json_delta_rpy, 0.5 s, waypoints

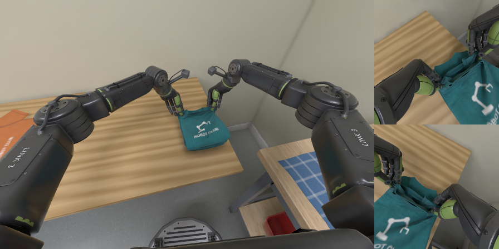R 607 -166 95, -43 23 -87, 90 23 -38, 3, tips 14 37 126, 21 54 126, 4 56 126, -13 47 121, -27 49 109. L 590 -23 94, -40 -30 -87, -92 10 39, 0, tips 15 -38 125, 23 -51 126, 5 -49 124, -12 -47 122, -28 -49 109. Base. Head -5 50. Camera 102 -8 591, 64 -6 -77, -9 -100 0

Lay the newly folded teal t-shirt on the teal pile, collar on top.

{"right": {"position": {"x": 3.5, "y": -0.7, "z": -7.0}, "rotation": {"roll": -0.3, "pitch": 0.5, "yaw": 0.0}, "grip": 0.00, "thumb": {"thumb_x": 3.2, "thumb_y": 28.7, "thumb_z": -11.7}, "index": {"index_x": -1.3, "index_y": -15.1, "index_z": -6.4}, "middle": {"middle_x": 0.9, "middle_y": -8.2, "middle_z": -3.7}, "ring": {"ring_x": 0.3, "ring_y": 0.2, "ring_z": 0.4}, "little": {"little_x": 0.2, "little_y": 0.6, "little_z": 0.0}}, "left": {"position": {"x": 3.4, "y": -0.7, "z": -7.4}, "rotation": {"roll": 0.2, "pitch": 0.5, "yaw": 0.0}, "thumb": {"thumb_x": 2.1, "thumb_y": -25.9, "thumb_z": -11.0}, "index": {"index_x": -3.5, "index_y": 13.6, "index_z": -5.6}, "middle": {"middle_x": -0.2, "middle_y": 4.3, "middle_z": -2.3}, "ring": {"ring_x": 0.0, "ring_y": -0.2, "ring_z": 0.0}, "little": {"little_x": 0.1, "little_y": -0.2, "little_z": 0.0}}, "base": {"forward": -0.1, "left": 0.1, "turn_left": 0.0}, "head": {"pan": -0.1, "tilt": 0.0}}
